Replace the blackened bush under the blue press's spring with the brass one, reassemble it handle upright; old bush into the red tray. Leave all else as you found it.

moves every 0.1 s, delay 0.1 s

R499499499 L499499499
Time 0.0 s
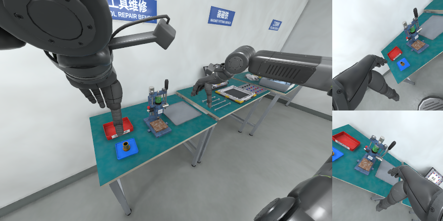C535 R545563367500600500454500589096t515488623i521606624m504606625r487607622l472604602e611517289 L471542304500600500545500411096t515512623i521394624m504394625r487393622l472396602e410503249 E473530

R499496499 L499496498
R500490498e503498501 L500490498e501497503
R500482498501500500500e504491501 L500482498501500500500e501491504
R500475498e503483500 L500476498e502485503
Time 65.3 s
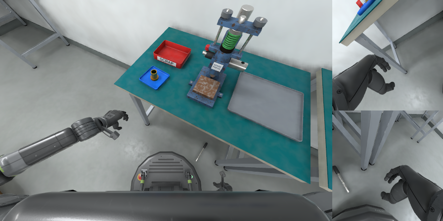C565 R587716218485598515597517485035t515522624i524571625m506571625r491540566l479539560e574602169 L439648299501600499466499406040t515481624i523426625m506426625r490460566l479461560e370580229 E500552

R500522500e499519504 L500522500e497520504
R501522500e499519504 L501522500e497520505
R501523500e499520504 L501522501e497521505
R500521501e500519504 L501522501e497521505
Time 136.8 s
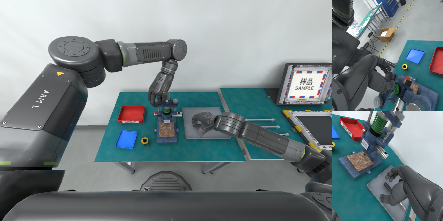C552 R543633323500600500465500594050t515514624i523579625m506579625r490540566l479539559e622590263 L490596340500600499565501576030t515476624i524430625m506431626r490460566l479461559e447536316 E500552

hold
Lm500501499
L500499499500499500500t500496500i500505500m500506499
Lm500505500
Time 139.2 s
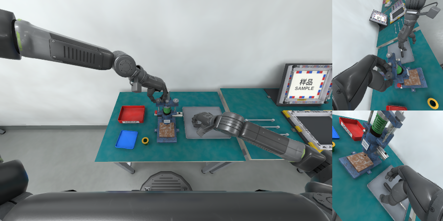C552 R543633323500600500465500594050t515514624i523579625m506579625r490540566l479539559e622590263 L490596340500600500410500456018t515470624i525437625m506438625r490458556l478458551e412505296 E500552

L499499498500488501500
L498499497501488501500e528475490
L499499497500488501500e518484493
L499500497500488500500e510492496
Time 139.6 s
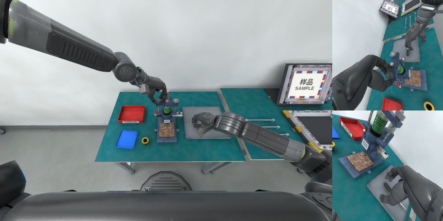C552 R543632323500600500465500594050t515514624i523579625m506579625r490540566l479539559e622590263 L490595340500600500419500441018t516470624i525436625m506438625r490457556l478458551e421496293 E500552

L499499497500488500500e508494497
L499500497500488500500e504497498
L499500497500487501500
L499500497500477501500e487514508
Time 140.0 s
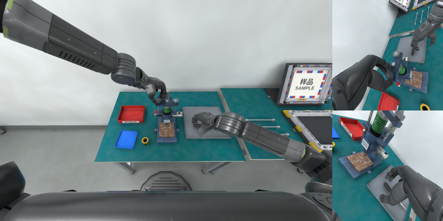C552 R543632323500600500465500594050t515514624i523579625m506579625r490540566l479539559e622590263 L490595340501600500431500428018t516470624i525436625m506438625r490457556l478458551e423495292 E500552

L499500497500465501500
L499499498501457500500
L500499498501450500500
L501499498501444500500e531514520
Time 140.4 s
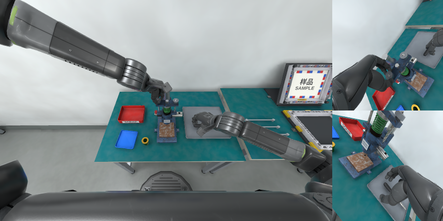C552 R544632323500600500465500594050t515514624i523579625m506579625r490540566l479539559e623590263 L490595340501600500474500403017t517470624i525436625m506438625r490457556l478458551e426499296 E500552

L501499499500440501500e524534531
L500499499499438500500e523546534
L500499499499438500500
L500499499500437501500
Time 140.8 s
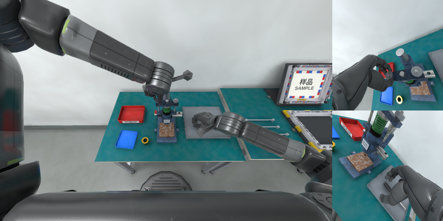C552 R543632323500600500465500594050t515514624i523579625m506579625r490540566l479539559e622590263 L490596340501600500556499417017t517470624i525436625m506438625r490457556l478458551e436513308 E500552

L500499499500437501500e542514508
L500499500500440501500t502472489
L499499500499460500500
L499499500499482500500
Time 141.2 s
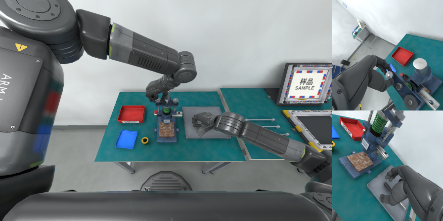C552 R543632323500600500465500594050t515514624i523579625m506579625r490540566l479539559e622590263 L490595340500600501599500487017t516470624i525436625m506438625r490457556l478458551e449519311 E500552

hold
hold
L499499499500501500500t503477492i497513496m500510496
Lt501491498i499505499m500504499
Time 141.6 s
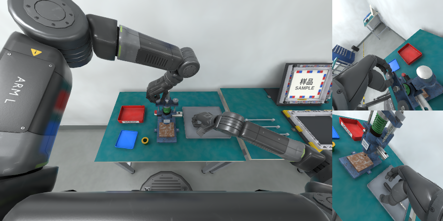C552 R543632323500600500465500594050t515514624i523579625m506579625r490540566l479539559e622590263 L490595340500600500600500494018t516470624i525436625m506438625r490457556l478458551e449519311 E500552

L499499499500502500500t500501500i500499500m500499500
L499499499500506499500t500501500e500495498
L499500499500526499500t500501500i500499500m500498500
L498500500500547500500t500502500i500498500m500498500
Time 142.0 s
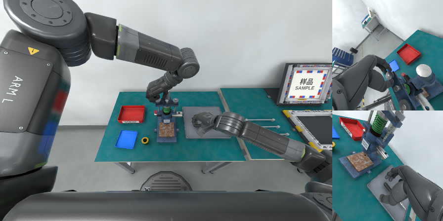C552 R543632323500600500465500594050t515514624i523579625m506579625r490540566l479539559e622590263 L490595340500600500598500478022t516472624i525434626m505436625r490457556l478458551e448517310 E500552

L499499499500559500500t500504500i500496500m500495500r500501501l500500501e468484493
L498498499500562499500t499504500i499497500m501495500r500502504l500501504
L498499498500563499500m501497500l500501503e446501494
L498500498500562500500t499501500r500501506l501502505
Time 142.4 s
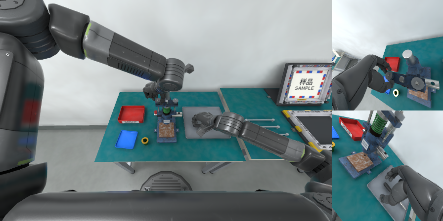C552 R543632323500600500465499594050t515514624i523579625m506579625r490540566l479539559e622590263 L490596340500600499547499412030t515476624i524431626m506431625r490459559l478459554e431513307 E500552

L499500499500562500500l500500503
L499499500500561499500t500499500r500500502l500500503e443512484
L498499499500554499500r500500502
L498499499501545499500r500500502l501500501
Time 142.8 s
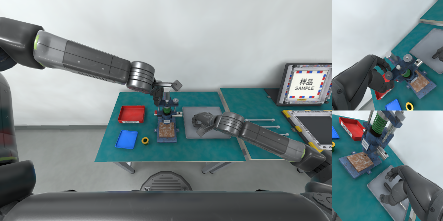C552 R543632323500600500465500594050t515514624i523579625m506579625r490540566l479539559e622590263 L490595339499600499464499407030t515476624i524431626m506431625r490459563l478460557e409518302 E500552

L499499500500540499500l501500501e477505489
L499499501499537499500r500500502
L499498501500535499500
L500499501501533499500r500501501l500501501e486526502
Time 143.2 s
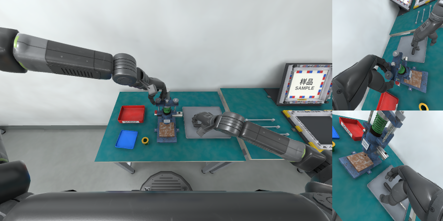C552 R543632323500600500465500594050t515514624i523579625m506579625r490540566l479539559e622590263 L490595339500600499421499438030t515475624i524431626m506431625r490459565l478460558e401521299 E500552

L500499500501534500500e487543507
L499500500500537500500e491555510
L498500499500540500500l501500501e499559512
L498500500500543500500e511550514
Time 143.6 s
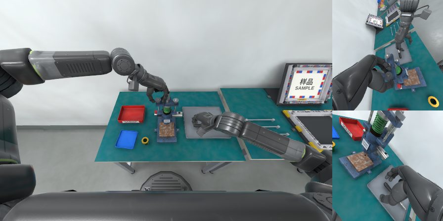C552 R543632323500600500465500594050t515514624i523579625m506579625r490540566l479539559e623590263 L490595340500600499401500485030t515475624i524431626m506431625r490460566l478461559e398541302 E500552

L499500500500549500500
L501499500500554500500
L501498499501559500500e547508523
L501499499501562500500
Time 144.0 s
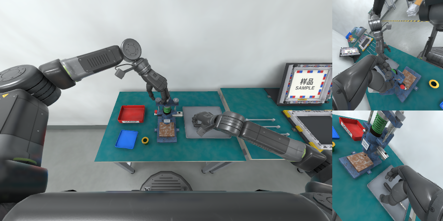C552 R543632323500600500465500594050t515514624i523579625m506579625r490540566l479539559e622590263 L490595340500600499417500556030t515475624i524431626m506431625r490460566l479461560e411551310 E500552

L500499499501563500500e559496520
L500500499500563500500e559489515
L500499499501563501500e556477510
L500498499501563501500e552466504
